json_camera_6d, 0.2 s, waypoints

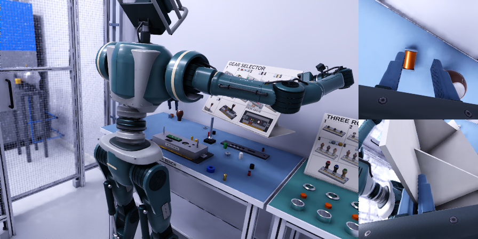R 429 -122 1035, -71 11 70, 68 39 62, 3. L -42 -81 1780, 6 83 55, 92 17 -35, 40. Base. Camera 540, 8 -95 -30
{"right": {"position": [0.429, -0.122, 1.035], "rotation": [0.204, -0.913, 0.352, 0.678, 0.392, 0.623], "gripper": 0.003}, "left": {"position": [-0.042, -0.081, 1.780], "rotation": [0.387, -0.531, 0.754, 0.920, 0.170, -0.352], "gripper": 0.040}, "base": [0.000, 0.000, 0.000]}

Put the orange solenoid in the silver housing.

{"right": {"position": [0.428, -0.123, 1.034], "rotation": [0.212, -0.916, 0.341, 0.673, 0.390, 0.629], "gripper": 0.000}, "left": {"position": [-0.039, -0.082, 1.788], "rotation": [0.376, -0.533, 0.758, 0.925, 0.172, -0.339], "gripper": 0.041}, "base": [0.000, 0.000, 0.000]}
